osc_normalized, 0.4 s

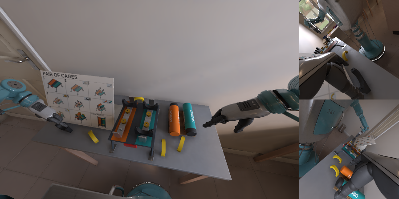R 371 -222 993, 0 0 -100, 6 100 0, 63, tips 15 -6 125, 15 100 126, 6 44 74. L 365 534 857, 0 0 -100, 16 99 0, 64, tips 15 8 124, 15 -99 126, 7 -43 74. Base. Head 8 47. Camera 161 11 1327, 68 10 -73, 14 -99 0

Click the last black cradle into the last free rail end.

[0.000, 0.003, -0.003, 0.000, 0.000, 0.000, -0.31, 0.000, 0.000, 0.000, 0.000, 0.000, 0.000, 0.000, 0.000, 0.000, 0.001, -0.006, -0.044, 0.000, 0.000, 0.000, -0.33, 0.000, 0.000, 0.000, 0.000, 0.000, 0.000, 0.000, 0.000, 0.000, 0.000, 0.000, 0.000, 0.000, 0.000]
